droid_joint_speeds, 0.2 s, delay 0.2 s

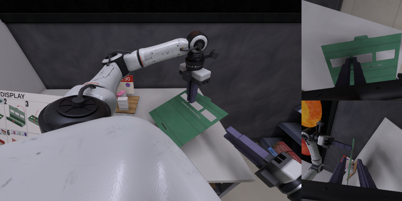R joints 68 14 -95 71 6 35 -46, 476 205 161, -5 100 0, 31 1 -95, 34. L joints 74 72 -59 100 -95 98 28, 468 416 175, 15 -2 -99, 3 -100 2, 10. Torso joints 401. Base. Head 66 38. Camera 105 79 523, 32 72 -62, 91 -41 0

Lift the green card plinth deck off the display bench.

[0.00, -0.18, -0.01, -0.15, 0.03, -0.02, -0.02, 0.76, -0.01, 0.00, 0.00, 0.00, 0.00, -0.01, 0.00, 1.00, 0.002, 0.000, 0.000, 0.00, 0.00, 0.00]
